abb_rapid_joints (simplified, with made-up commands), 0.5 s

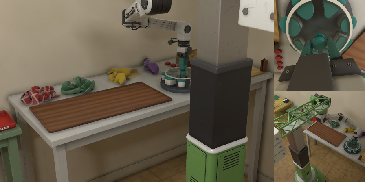R joints 5 70 102 82 -71 -76 55, 634 -386 122, 0 0 -100, -55 84 0, 45. Torso joints 607. Base. Camera -1069 922 810, 80 -47 -37, -51 -86 -3
MoveAbsJ [5.4,70.2,101.7,82.0,-71.3,-76.2,55.0], v10, fine, tool0;
g_MoveTo 44.9;
Set_torso [607.3];
Set_base [0.0,0.0,0.0];

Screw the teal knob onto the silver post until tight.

MoveAbsJ [4.3,65.5,96.1,82.1,-66.3,-81.2,-3.4], v50, fine, tool0;
Set_base [0.2,0.2,0.0];
